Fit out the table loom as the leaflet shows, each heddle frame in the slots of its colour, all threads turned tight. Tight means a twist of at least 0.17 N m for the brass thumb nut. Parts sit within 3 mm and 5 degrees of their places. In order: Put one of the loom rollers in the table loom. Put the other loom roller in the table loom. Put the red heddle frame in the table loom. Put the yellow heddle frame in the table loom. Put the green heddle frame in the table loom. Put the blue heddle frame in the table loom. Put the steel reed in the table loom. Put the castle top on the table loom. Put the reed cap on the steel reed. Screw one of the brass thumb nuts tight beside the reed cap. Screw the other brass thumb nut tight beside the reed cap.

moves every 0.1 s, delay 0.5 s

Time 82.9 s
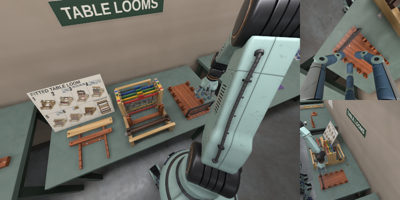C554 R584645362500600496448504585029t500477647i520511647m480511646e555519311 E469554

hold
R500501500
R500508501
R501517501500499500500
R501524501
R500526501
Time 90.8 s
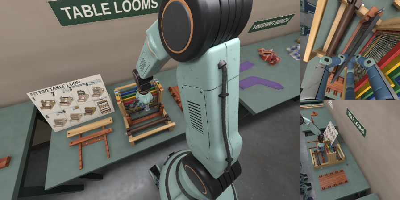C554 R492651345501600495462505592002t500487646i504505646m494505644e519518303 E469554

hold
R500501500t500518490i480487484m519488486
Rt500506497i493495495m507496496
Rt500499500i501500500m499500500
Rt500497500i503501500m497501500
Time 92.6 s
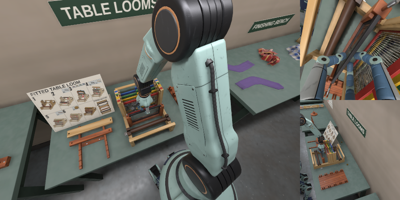C554 R492656345501600496462504592021t500481647i516510647m484509646e516521307 E469554

R460470494500500500500t500495500i505503500m495503500
R459474494
R458476494t500495500i505503500m495503500
R458481494501500501500i504502500
R458486494t500495500i505502500m495503500
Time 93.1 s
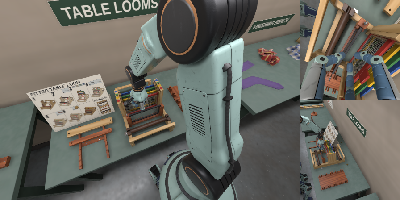C554 R483642344501600496462504592029t500477647i519511647m481511647e518516300 E469554

R459493494t500496500i504502500
R458501494t500495500i505503500m496503500
R459511494t500496500m497502500
R459519495t500495500i505503500m495502500
R459525494501500500500t500496500m496502500
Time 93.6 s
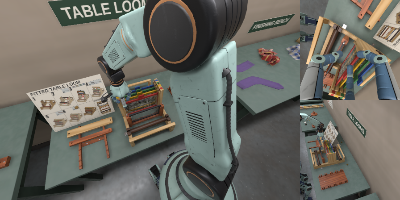C554 R461629341501600498462502592042t500471647i525515647m475515646e514516295 E469554

R458529494t500495500i504502500m495503500
R460532494501500501500t500496500i503502500
R461535494t500495500i505503500m496503500
R462536495t500496500m496502500
R462536495t500495500i505503500m495502500
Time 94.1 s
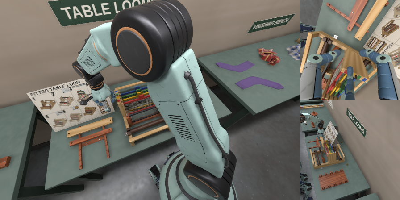C554 R438633338501600498462503593056t500464647i531518647m469518647e501523298 E469554

R462536495501500501500t500496500m496502500
R463536495t500495500i504502500m496502500
R465534495m497502500
R469530496t500497500i503502500m497502500
R476523497
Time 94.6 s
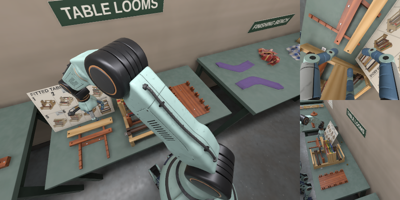C554 R416651335501600498462502593069t500457647i537521647m463521647e483540302 E469554

R483516498
R492509499
R498503500
hold
hold
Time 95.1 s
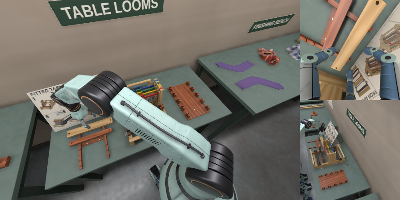C554 R398669332501600499462501593080t500452647i541524647m458524647e468562302 E469554

R500509501
R500519502501501500500
R500526502
R500528501
R500524501
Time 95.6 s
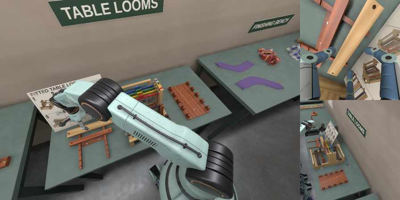C554 R394672331500600499462501593081t500451647i542525647m458524647e465569302 E469554

R500517500
R500509500
R500503500
hold
Rt500506500i495497500m505497500
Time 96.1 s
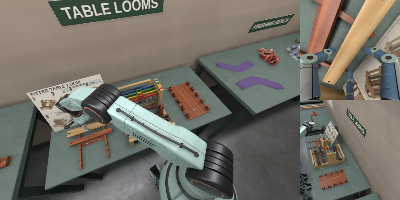C554 R395684332501600500463500593081t500451647i542525647m458524647e463575303 E469554

Rt500502500i498499500m502499500
Rt500505499i493496499m507496499
Rt500505500i496497500m504498500
Ri496497500m504498500
Rt500500501i496498500m504498500
Rt500501500i498499500m501499500
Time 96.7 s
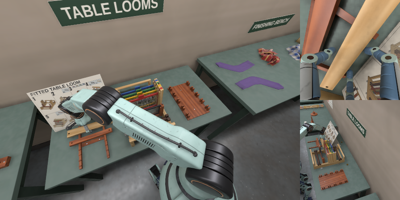C554 R394687332500600500463500593077t500454647i541524647m459523647e462579303 E469554

Rt500505499i495497499m505497499
Rt500508499i493496499m507496499
Rt500507499i493496499
Rt500507499i494495499m506495499
Rt500507498i496495499m503495499
Ri498495499
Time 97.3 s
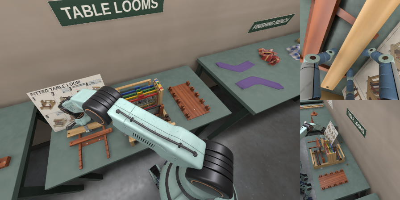C554 R394687332500600500463500593066t500458647i534520646m465520646e462579303 E469554

R500498500
R501487500
R502474501
R506461503
R510453505t500507499i499495499m501494499
R513449506499500500500
R514449506
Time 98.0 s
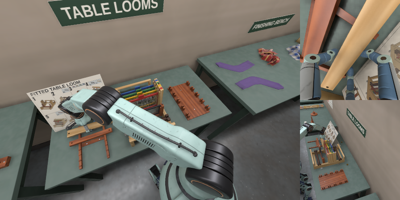C554 R395687332500600500463500593059t500459646i530519646m470519646e462578303 E469554

R513449506
R514449507
R515450507
R516452508i500494500m501495500
R522454511
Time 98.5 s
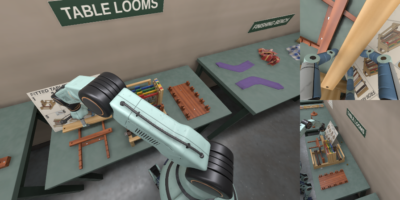C554 R398666334500600500463500593059t500459647i530519646m469519646e468562303 E469554

R530460514
R538472518
R542483520
R545491522
R547497523
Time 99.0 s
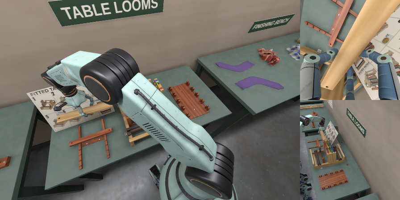C554 R406639338500600500463500593059t500459647i530519646m469518646e479544301 E469554

R548499523
R548499523
R547500523
R547500523
R547501522
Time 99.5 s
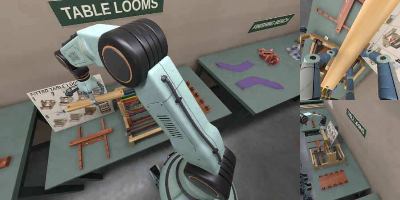C554 R427625348500600500463500593059t500458647i531518646m469518646e494530302 E469554

R548503522
R546505522
R543507521
R535508517
R526507512
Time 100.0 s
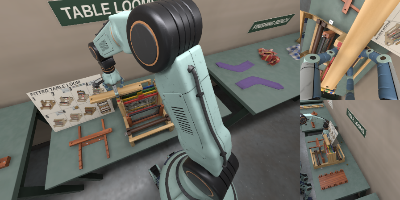C554 R453625360500600499463500593059t500458647i531518646m469518646e507523304 E469554

R514504507
R505502502
R500500500
hold
hold
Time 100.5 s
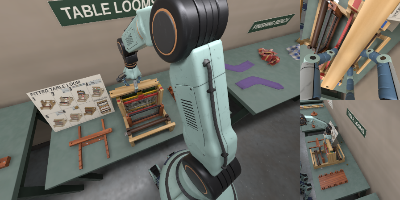C554 R476629372500600499463501593059t500458647i531518646m469518646e516522308 E469554

hold
R500502500
R500505501500501499500
R500506501
R499505500
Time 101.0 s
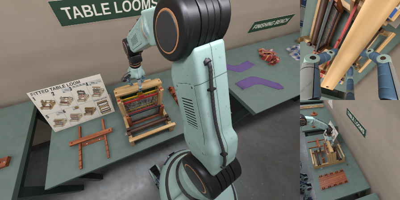C554 R480630373500600499463501593059t500458647i531518646m469518646e517522309 E469554

hold
R500501500
hold
hold
R500503500
R501507499
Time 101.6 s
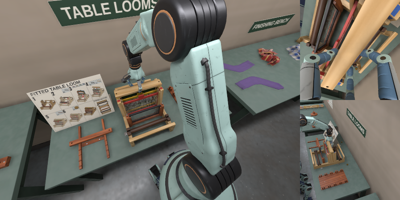C554 R480632374501600499464501593059t500458647i531518646m469518646e516523310 E469554

hold
R500502500
hold
hold
Rt500506499i499497499m500496499
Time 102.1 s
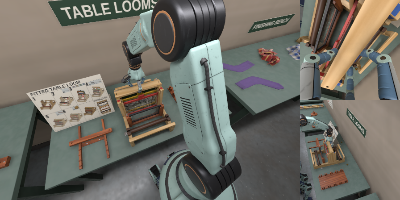C554 R480633374501600499464501593059t500458647i531518646m470518646e516523310 E469554

Rt500502500i500499500m500499500
Rt500499500i501501500m499501500
Rt500497500i503501500m497502500
Rt500495500i505502500m495502500
Rt500493500i511505500m490505500
Rt500497499i508504500m492503500
Rt500500499i505503500
Rt500502500
hold
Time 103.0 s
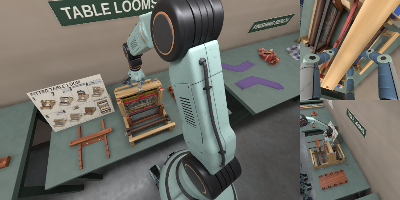C554 R480634374501600499464501593062t500456647i531519646m469519646e516524311 E469554

hold
R499488499
R495476497t500501500i499500500m501500500
R483475487t500505500i494497500m506497500
R470481477t500503500i498499500m502499500
R461489471t500504500i496497500m505497500
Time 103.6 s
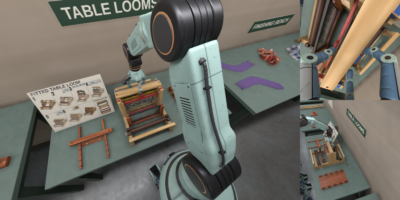C554 R480634374501600499464501593077t500453647i540523646m460523646e516524311 E469554

R458495469t500501500i499499500m501499500
R458498469i501500500m500500501
R458500468t500501500i499499500m501499500
R458502467i500500501m501500500
R458503468500499501500i499500500
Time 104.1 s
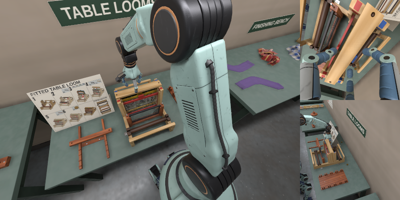C554 R473625368501600500464501593070t500456647i537522646m463521646e515520305 E469554

R459509470t500505499i495497499m506497499
R461518471t500501500i499500500m501500500
R464528473t500504499i495497499m505497499
R469534476t500501500i500500501m500500501
R471538478
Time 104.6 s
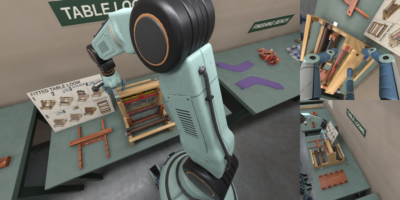C554 R450624351502600500464501593067t500458647i536521647m464520647e507521300 E469554

R471538478i500500501m500500501
R470538478m499500500
R470538477i498499499m501499499
R470538477t500504499i494497498m506496498
R471537478t500502501i499499500m501499500
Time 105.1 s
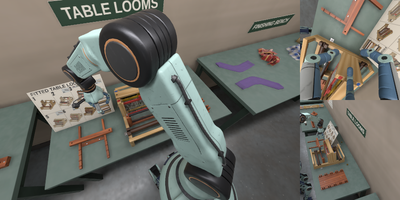C554 R430635336501600500463500593059t500462646i532519646m468519646e494528298 E469554

R473535480t500503500i496498500m504498500
R475532481t500499501i501500501m499501501
R480525486t500501500i501501500m499501500
R486518490500500501500t500499500i502501500
R493508495t500501500
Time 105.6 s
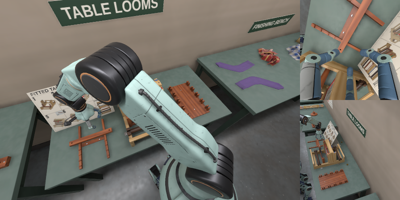C554 R414656323501600500463500593057t500462646i531518646m469518646e478542297 E469554

Rt500500499
R501500500t500501500
Rt500499500
R500502500t500500501
R500509500
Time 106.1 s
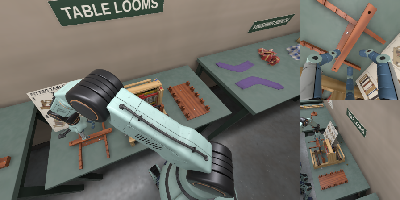C554 R402672314501600500463500593055t500464647i530518647m470518646e467555294 E469554

R500518500
R500525500
R500528500
R501524500
R501518499
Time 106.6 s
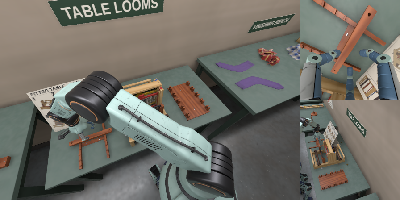C554 R402672314500600500463500593055t500464647i531518646m469518646e467556294 E469554

R500509499
hold
hold
Rt500507499i495497500m505497500
Rt500511499i490494500m510494500
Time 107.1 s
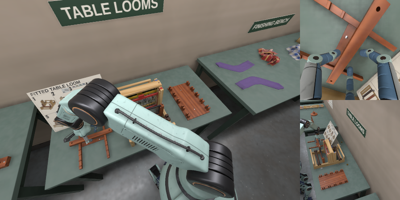C554 R402685314500600500463500593055t500464647i531518646m469518646e464564295 E469554

Rt500502499i498499500m501499500
Rt500505498i494497498m506497498
Rt500505499i495497498m505497498
Rt500507499i493496498m507496498
hold
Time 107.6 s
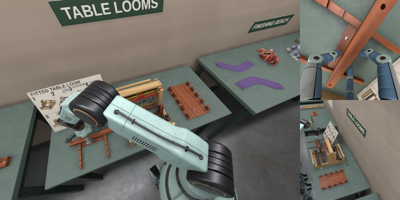C554 R402687314500600500463500593050t500468647i529517647m471517646e463565296 E469554

Rt500505499i497496499
Rt500506498m502496499
hold
hold
R502488501
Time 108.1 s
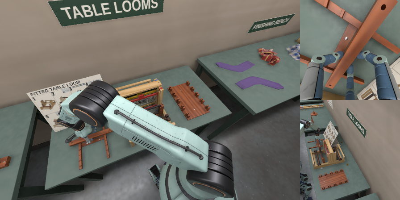C554 R402687314500600500463500593036t500473646i521514645m478514645e463565296 E469554

R505474502
R513464505
R521460508i499495499m501496499
R526458510
R529457510
R530459510
R532458511m500495500
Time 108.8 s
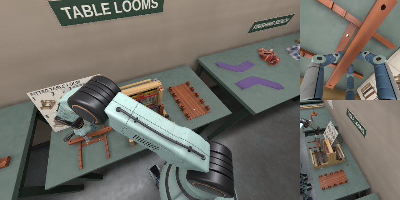C554 R404679314500600500463500593035t500473646i521514645m479514645e465561295 E469554

R534460512
R535464513
R537467514t500505499i497497499m503497499
R540469515
R543475515
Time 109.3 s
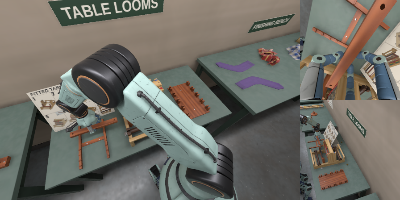C554 R418657320500600500463500593035t500473646i521513645m479514645e479540296 E469554

R545480516
R546488517
R548495518
R549501518
R549506517
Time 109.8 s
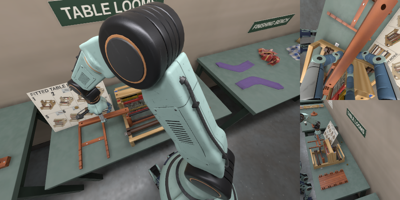C554 R439638327499600500463500593034t500473647i520513645m479513646e497524294 E469554

R548512517
R546515517
R542517516
R538517514
R529513510500499499500
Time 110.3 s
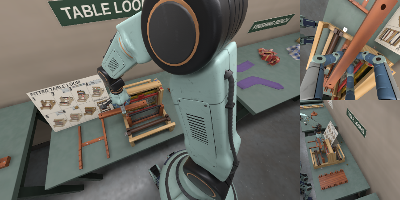C554 R467635337500600500463500593034t500473647i520513645m480513646e515515293 E469554

R520509507
R510505503
hold
R500500500
hold
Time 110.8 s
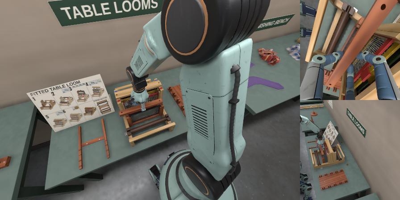C554 R488643345500600499463501593034t500473647i520513645m480513646e520515297 E469554

hold
R499502500501501499500
R499504500501501498500
R499505500
R500505500
R500503500
